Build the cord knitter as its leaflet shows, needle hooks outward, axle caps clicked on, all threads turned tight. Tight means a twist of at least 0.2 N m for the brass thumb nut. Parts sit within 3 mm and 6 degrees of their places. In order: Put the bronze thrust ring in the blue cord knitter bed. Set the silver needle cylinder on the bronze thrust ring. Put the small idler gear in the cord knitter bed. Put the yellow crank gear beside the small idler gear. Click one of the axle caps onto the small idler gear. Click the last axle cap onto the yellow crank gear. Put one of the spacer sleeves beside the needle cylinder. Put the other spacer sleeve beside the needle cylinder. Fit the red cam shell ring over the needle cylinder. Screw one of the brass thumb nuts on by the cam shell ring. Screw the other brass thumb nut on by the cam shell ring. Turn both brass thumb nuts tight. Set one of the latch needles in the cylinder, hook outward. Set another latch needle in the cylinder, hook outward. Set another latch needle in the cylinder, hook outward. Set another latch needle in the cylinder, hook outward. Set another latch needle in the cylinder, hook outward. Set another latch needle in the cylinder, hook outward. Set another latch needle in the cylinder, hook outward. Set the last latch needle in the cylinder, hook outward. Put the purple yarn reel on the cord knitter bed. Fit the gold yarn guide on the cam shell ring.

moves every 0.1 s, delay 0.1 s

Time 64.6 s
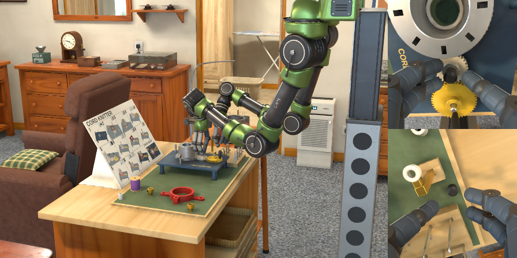C516 R529681820503600504557496582028t500477646i512521647m488521646e608649789 L507672768498600496550505587020t500519646i512482647m488482647e560643700

L496488490
L493493483
L493498483
L495502488
L498505494
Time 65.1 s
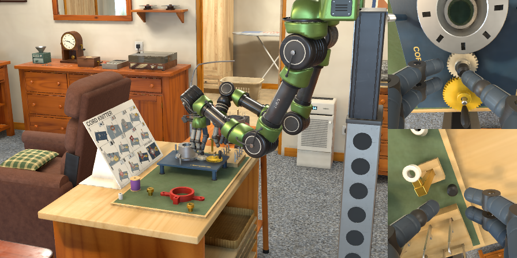C516 R529681820503600504557496582028t500477646i512521647m488521646e608649789 L505669765498600496550505587020t500519646i512482647m488482647e559643699

L500507497
L501508499
L501511499
L500513498
L500515498t500502501
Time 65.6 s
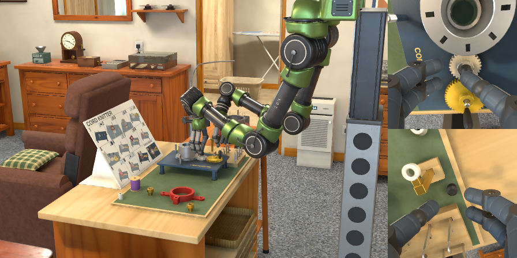C516 R529681820503600504557496582028t500477646i512521647m488521646e608649789 L504670764498600497550504587018t500517644i512482647m488482647e559643698

L500514497499500500500t500504502
hold
L499508496t500506504
L499503496t500507504
L499498496t500507504
